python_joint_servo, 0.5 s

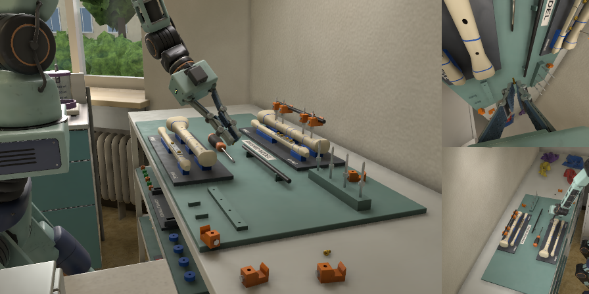R joints -35 26 -12 135 -77 40 -2, 446 -23 117, 40 -58 -71, 92 23 32, 8. Torso joints 347. Base. Camera 130 -842 357, 32 90 -29, 94 -34 0
arm.servo_j([-0.616, 0.447, -0.205, 2.358, -1.342, 0.701, -0.038])
arm.gripper.move(0.008)
torso.move(0.347)
base.move(0.000, 0.000, 0.000)

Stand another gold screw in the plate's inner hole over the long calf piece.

arm.servo_j([-1.030, 0.762, -0.009, 2.222, -1.106, 1.308, -0.059])
arm.gripper.move(0.006)
